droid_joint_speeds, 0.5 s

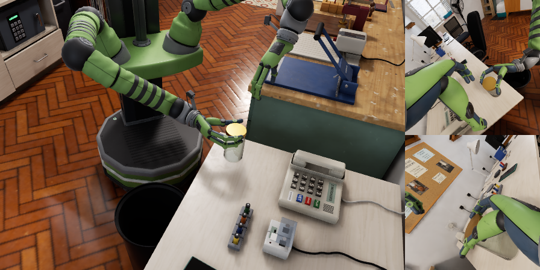R joints 11 72 35 100 -17 -60 43, 754 124 872, 46 89 0, 89 -46 0, 77, tips 15 -6 145, 23 86 144, 5 86 144. L joints 28 46 57 68 -33 61 -39, 741 206 1016, 0 0 -100, -53 85 0, 97, tips 15 15 143, 23 -96 144, 6 -97 144. Torso joints 372. Camera 1476 -348 1621, -67 31 -68, 39 92 4

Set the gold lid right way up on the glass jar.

[-0.01, -0.05, 0.02, 0.02, 0.04, 0.02, -0.01, 0.47, 0.000, -0.003, 0.000, 0.000, 0.000, 0.000, 0.000, 0.000, 0.000, 0.00, 0.00, 0.00, 0.00, 0.00, 0.00, 0.00, 0.18, 0.000, 0.000, 0.000, 0.000, 0.000, 0.000, 0.000, 0.000, 0.000, 0.000]
